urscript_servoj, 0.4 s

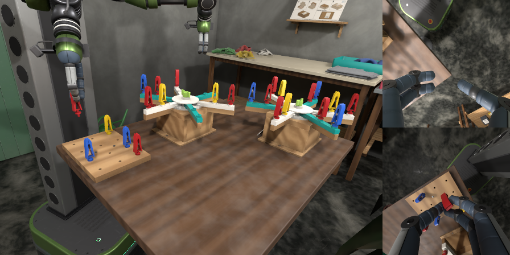R joints -43 -37 112 -41 -77 -83, 224 -183 148, -1 0 -100, -72 69 1, 0, tips 0 -9 144, 12 14 147, -12 2 144. L joints 32 -13 106 -40 -91 -95, 302 440 206, 0 0 -100, -47 88 0, 37, tips 0 28 130, 12 -27 131, -12 -26 131. Torso joints 833. Base. Camera 770 -590 354, -40 82 -42, 89 46 5
servoj([-0.7432, -0.6371, 1.9539, -0.7139, -1.3421, -1.4539]) # right
rq_move(255) # right
set_thumb([0.000, -0.009, 0.144]) # right
set_index([0.012, 0.014, 0.147]) # right
set_middle([-0.012, 0.002, 0.144]) # right
servoj([0.5509, -0.2184, 1.8561, -0.6970, -1.5804, -1.6637]) # left
rq_move(179) # left
set_thumb([0.000, 0.028, 0.130]) # left
set_index([0.012, -0.027, 0.131]) # left
set_middle([-0.012, -0.026, 0.131]) # left
set_torso([0.833])
set_base([0.000, 0.000, 0.0000])

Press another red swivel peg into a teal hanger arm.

servoj([-0.6697, -0.4543, 2.0856, -0.6259, -1.3819, -1.9494]) # right
set_thumb([0.000, -0.001, 0.141]) # right
set_index([0.012, 0.001, 0.142]) # right
set_middle([-0.012, 0.001, 0.144]) # right
set_base([0.000, 0.000, -0.0002])
